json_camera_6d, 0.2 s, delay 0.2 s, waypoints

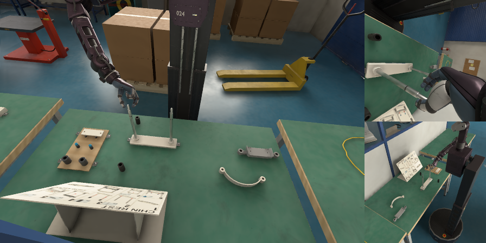R -238 -73 722, 11 99 0, 88 -10 46, 26, tips 12 20 104, 19 58 105, 6 59 106, -9 34 55, -18 33 50. Base. Camera 741, 6 -68 -73
{"arm": {"position": [-0.238, -0.073, 0.722], "rotation": [-0.460, 0.048, 0.887, 0.881, -0.099, 0.462], "gripper": 0.026, "thumb": [0.012, 0.020, 0.104], "index": [0.019, 0.058, 0.105], "middle": [0.006, 0.059, 0.106], "ring": [-0.009, 0.034, 0.055], "little": [-0.018, 0.033, 0.050]}, "base": [0.000, 0.000, 0.000]}

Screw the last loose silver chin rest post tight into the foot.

{"arm": {"position": [-0.225, -0.115, 0.701], "rotation": [-0.730, 0.072, 0.680, 0.642, -0.270, 0.718], "gripper": 0.026, "thumb": [0.013, 0.020, 0.105], "index": [0.019, 0.058, 0.105], "middle": [0.006, 0.059, 0.106], "ring": [-0.009, 0.033, 0.055], "little": [-0.017, 0.033, 0.049]}, "base": [0.000, 0.001, 0.000]}
